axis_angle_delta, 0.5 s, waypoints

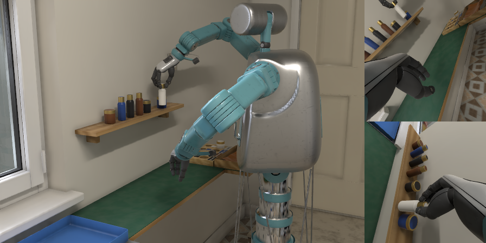R 503 -159 422, 23 -29 -93, 76 65 -1, 15, tips 15 28 125, 21 56 125, 4 60 126. L 344 199 143, 15 -21 -97, -56 79 -26, 26, tips 15 -27 124, 21 -67 125, 4 -68 125. Base. Camera -33 1699 678, 23 -95 -21, -97 -23 -1

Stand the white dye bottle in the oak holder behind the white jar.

right position: -4.3 -6.6 -0.1; rotation: 0.01 0.01 -1.00 3.5; gripper: 0.0; thumb: 0.0 1.4 -0.4; index: 0.0 -0.7 -0.2; middle: 0.0 -0.7 -0.3
left position: 0.0 0.0 0.0; gripper: 2.6; thumb: 0.0 0.0 0.0; index: 0.0 0.0 0.0; middle: 0.0 0.0 0.0
base: 0.0 0.0 0.0
